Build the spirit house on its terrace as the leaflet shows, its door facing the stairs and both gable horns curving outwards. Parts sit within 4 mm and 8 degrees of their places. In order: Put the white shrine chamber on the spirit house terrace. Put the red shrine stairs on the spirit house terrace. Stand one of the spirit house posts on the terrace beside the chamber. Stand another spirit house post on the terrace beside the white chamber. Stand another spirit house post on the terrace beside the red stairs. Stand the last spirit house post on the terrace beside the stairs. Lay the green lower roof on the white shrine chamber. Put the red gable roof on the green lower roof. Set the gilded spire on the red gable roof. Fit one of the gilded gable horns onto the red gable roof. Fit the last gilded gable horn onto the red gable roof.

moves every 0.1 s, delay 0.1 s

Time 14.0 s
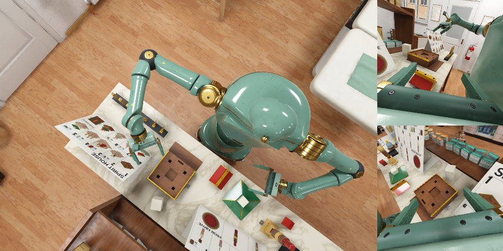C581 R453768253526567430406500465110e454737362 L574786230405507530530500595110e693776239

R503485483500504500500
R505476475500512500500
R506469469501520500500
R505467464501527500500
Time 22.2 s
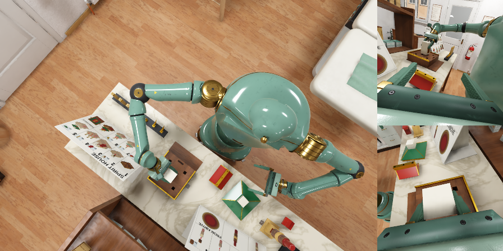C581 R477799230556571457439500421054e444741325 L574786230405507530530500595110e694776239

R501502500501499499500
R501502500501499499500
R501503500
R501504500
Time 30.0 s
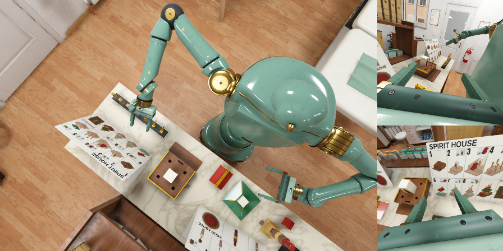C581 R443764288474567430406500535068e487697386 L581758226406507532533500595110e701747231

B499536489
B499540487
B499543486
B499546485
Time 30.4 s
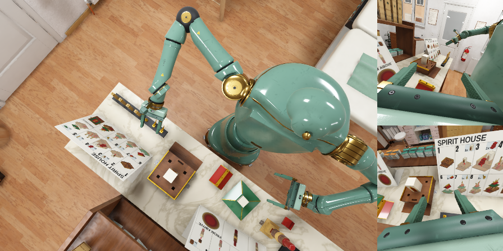C581 R458764286472567431408500539068e505697382 L593758218407507536536500593110e713747218

B499549485
B499552484
B498554483
B498555482
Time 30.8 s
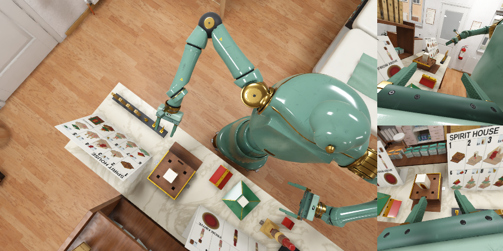C581 R473764282469567433409500542068e528697375 L605758209409507540540500592110e728747202

B499555482
B499556482
B499556482
B499557482
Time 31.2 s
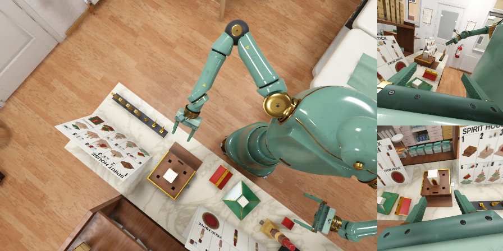C581 R493764276465567435412500547068e552697366 L621758196411507545545500589110e743747182

B498555483
B498553483
B499551483
B499549484
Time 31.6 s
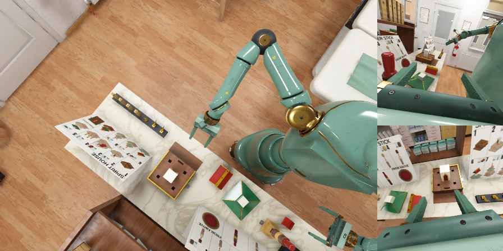C581 R514764269461567437415500552068e576697357 L638758182414507550550500587110e756747163

B499546486
B499543487
B499539487
B499535488
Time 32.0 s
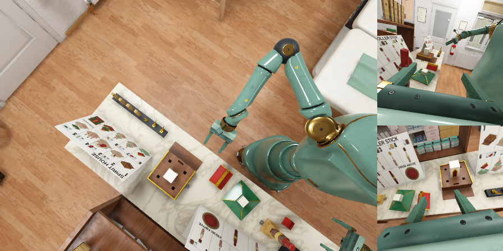C581 R529764263459567438417500556068e594697348 L649758170416507553554500584110e767747147

B499531490
B499526492
B499521494
B499516495
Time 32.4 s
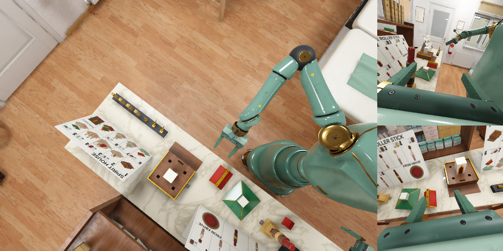C581 R538764259457567439418500558068e605697343 L655758164417507555556500583110e773747137

B500511496
B500506498
hold
hold
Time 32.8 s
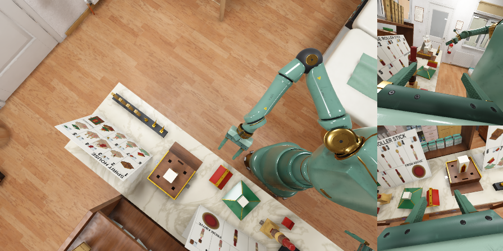C581 R541764258457567440419500559068e608697341 L657758161418507556556500583110e774747135

hold
hold
hold
hold
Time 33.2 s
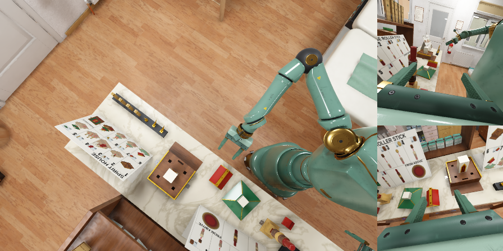C581 R541764258457567440419500559068e608697341 L657758162418507556556500583110e774747135

L500501502497501501500
L499502503493502503500
L499504504489503506500e497503499
L498505506484504509500e496504498
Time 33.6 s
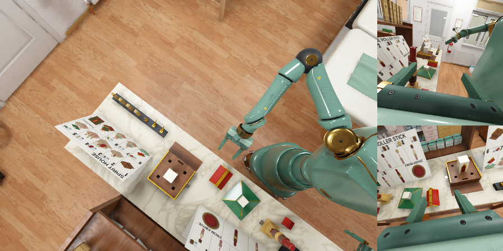C581 R541764258457567440419500559068e608697341 L657758163418508557558508581110e773748134

L498507509479505511500e494505498
L497509510475507513500e493506497
L497511511471509516500e491506496
L496513513467510519500e489507495
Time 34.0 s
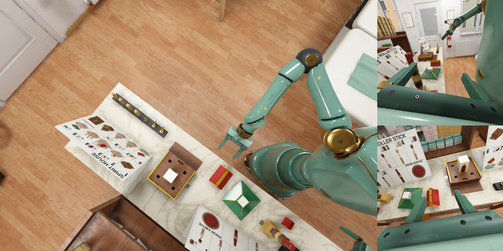C581 R541764258457567440419500559068e608697341 L655762166422513561560544567110e770751133

L495514514464512521500e488507494
L495515514460514523500e486507493
L494517514457516525500e484507492
L494518515455519527500e482507491
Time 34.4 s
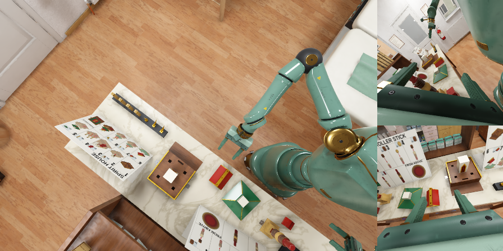C581 R541764258457567440419500559068e608697341 L653768172428523565544588519110e764754131

L494519513453522530500e480505490
L493520512451524532500e479504489
L492521510450526533500e478502488
L492521508449529533500e476501488
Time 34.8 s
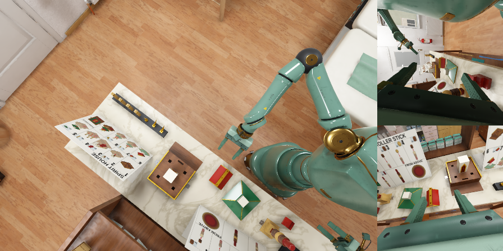C581 R541764258457567440419500559068e608697341 L650777178436538567494584446110e755757127

L492521505448531533500e476499487
L491520503448533533500e475497487
L490519499448535532500e475495487
L490518496448537531500e475493487
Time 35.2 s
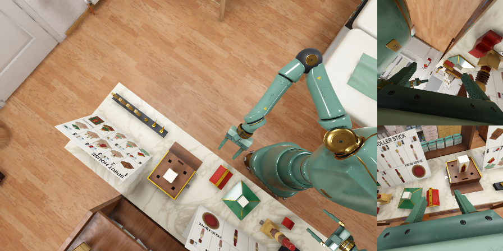C581 R541764258457567440419500559068e608697341 L646786180442556559434510426110e744756121

L490516493449538530500e476492487
L489513491450538528500e476490488
L489511489452537525500e477488489
L489509487453537522500e478487490
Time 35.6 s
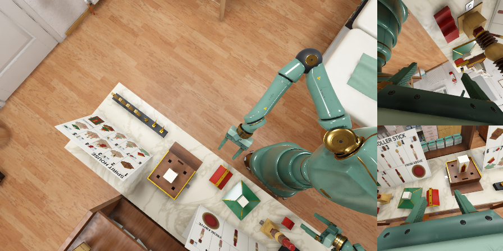C581 R541764258457567440419500559068e608697341 L641793177443570544420440492110e734752116

L489506486455535520500e480487490
L489504486457533518500e481487491
L490502485460531515500e483486492
L490500485463529512500e485486494
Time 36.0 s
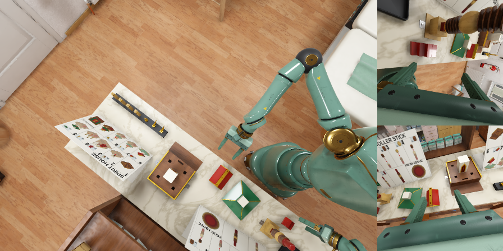C581 R541764258457567440419500558068e608697341 L636796171439575525457442569110e726746113

L491498487467525510500e487488495
L492498489471522509500e489489495
L494498490476519507500e491490497
L495497491480515505500e493491497
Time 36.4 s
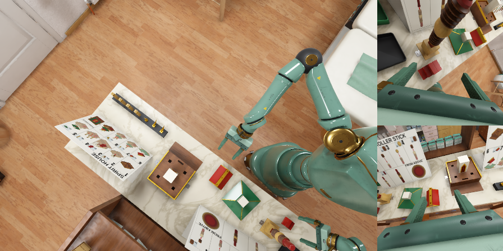C581 R541764258457567440419500559068e608697341 L632795165434574512498483598110e721741111

L496497494484511504500e494493498
L497498496490507502500
L499499498495504501500
hold
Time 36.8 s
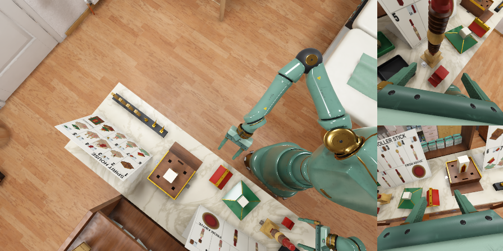C581 R541764258457567440419500559068e608697341 L630794163432573508511499599110e719738110

hold
L500505500500503500460
L501511500500508500460
L502515501500513499477
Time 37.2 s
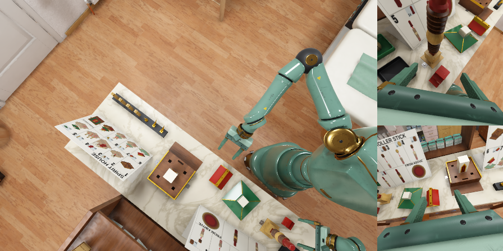C581 R541764258457567440419500559068e608697341 L631796163433573510515500599074e720738110

L503517502499516498500
L503517502499518498500
L502517502500519499500
L502517502500519499500
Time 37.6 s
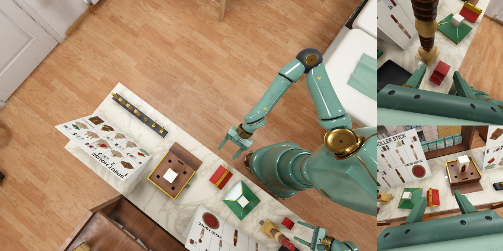C581 R541764258457567440419500559068e608697341 L632804164440575527542500591066e717733109

L501516502499517498500
L500515502499512499500
L499512503500508499500
L499507502500504499500
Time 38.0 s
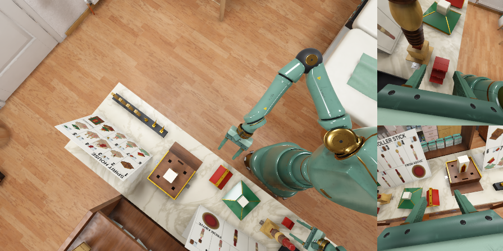C581 R541764258457567440419500559068e608697341 L632811165447576537557500582066e708727109

hold
hold
hold
hold
L499510502
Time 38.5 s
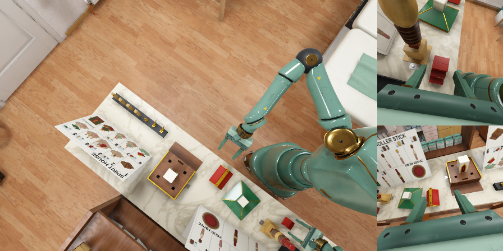C581 R541764258457567440419500559068e608697341 L631812165448577538559500581066e707727109

L496520503500501500500
L494524504
L494523505
L495518504
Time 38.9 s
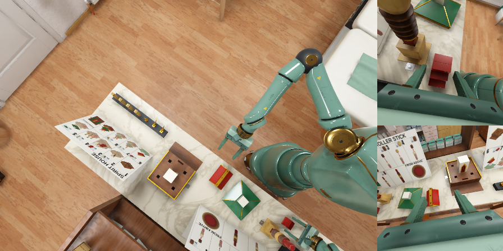C581 R541764258457567440419500559068e608697341 L629821167449577539560500580066e703734111

L497511503
L499505502
hold
hold
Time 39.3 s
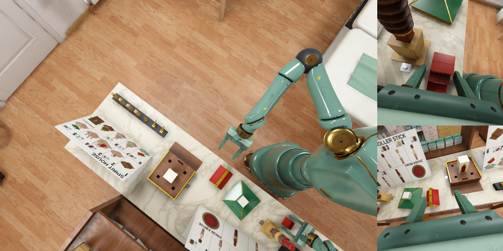C581 R541764258457567440419500559068e608697341 L628824168449577539560500580066e702737113

L500499500499500500460
L500499500499500500460
L500500500500500500460
L500500500500500500490
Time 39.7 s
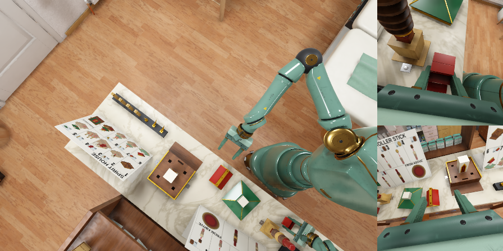C581 R541764258457567440419500559068e608697341 L628824168449577538560500580043e702737113

L500500500500500500490
L501500500500500500490
hold
hold
L500500500
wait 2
L500491500
L499482501500499500500e506494496
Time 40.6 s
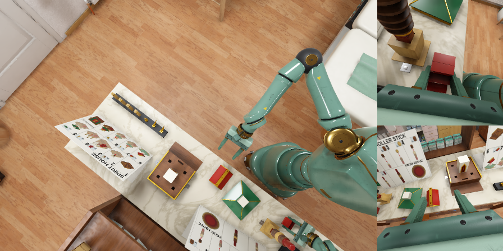C581 R541764258457567440419500559068e608697341 L628824168449577538560500580043e702736112

L494476505500494500500e511503498
L489473508500488500500e511511501
L483474511500484500500
L479478513500482501500
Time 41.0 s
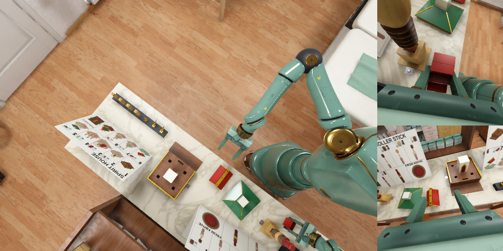C581 R541764258457567440419500559068e608697341 L625813170445577531550500587043e705739112

L476481515500481501500
L476482516500481501500
L476484517500481501500
L476485517500482500500
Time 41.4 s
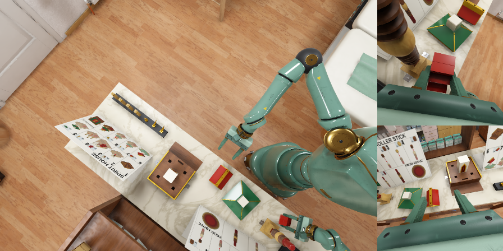C581 R541764258457567440419500559068e608697341 L615805176437577515524500597043e697747119

L476485517500482500500
L478486516500483500500
L481486515500488500500
L484487513500493500500
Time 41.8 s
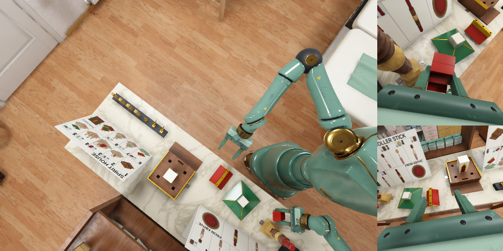C581 R541764258457567440419500559068e608697341 L605799183436577499499500600043e684751128

L490492508
L497497503500499501500
hold
L502500499500500500500
